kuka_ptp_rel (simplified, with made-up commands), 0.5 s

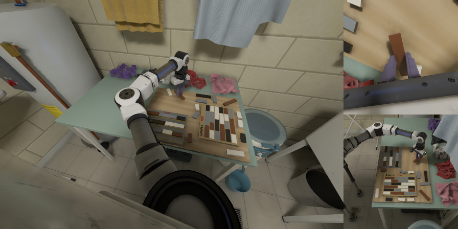R joints -52 93 86 73 88 94 109, 836 164 837, 0 0 -100, -76 65 0, 22. Torso joints 532. Base. Camera 244 24 1320, 62 20 -76, 31 -95 0

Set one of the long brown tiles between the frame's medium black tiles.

PTP_REL {A1 -17.96, A2 -0.71, A3 -3.18, A4 22.55, A5 -1.53, A6 2.14, A7 -21.66}
GRIP(0.2)
SET_torso({t1 2.0})
